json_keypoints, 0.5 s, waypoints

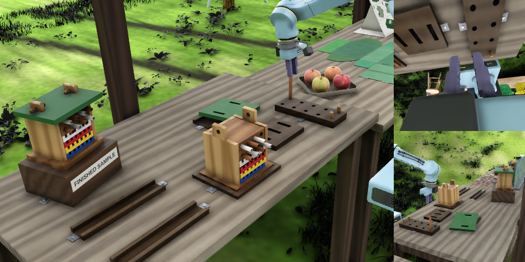R 551 76 173, -13 1 -99, 0 -100 -1, 19. Base. Camera -295 1334 771, 64 -60 -47, -71 -70 -8
{"arm": {"points": [567.1, 75.3, 291.6, 551.1, 95.6, 172.8, 551.0, 56.8, 172.6]}, "base": [0.0, 0.0, 0.000]}

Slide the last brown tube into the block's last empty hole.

{"arm": {"points": [658.5, 0.4, 261.2, 608.9, 20.4, 152.0, 609.1, -18.5, 151.8]}, "base": [0.0, 0.1, 0.000]}
